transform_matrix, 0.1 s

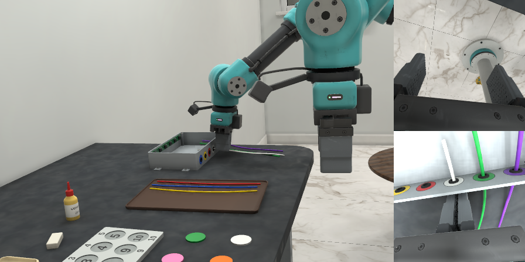R 812 -173 29, 10 -1 -99, -11 -99 0, 3. L 541 409 170, 0 0 -100, 0 -100 0, 94. Camera 573 1047 350, 24 -95 -21, -97 -23 -8
right matrix: 0.989 -0.107 0.102 0.812 -0.106 -0.994 -0.014 -0.173 0.103 0.003 -0.995 0.029; gripper: 0.003
left matrix: 1.000 0.000 0.001 0.541 0.000 -1.000 0.000 0.409 0.001 0.000 -1.000 0.170; gripper: 0.094

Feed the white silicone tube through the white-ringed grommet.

right matrix: 0.989 -0.108 0.104 0.818 -0.107 -0.994 -0.015 -0.173 0.105 0.004 -0.994 0.030; gripper: 0.000
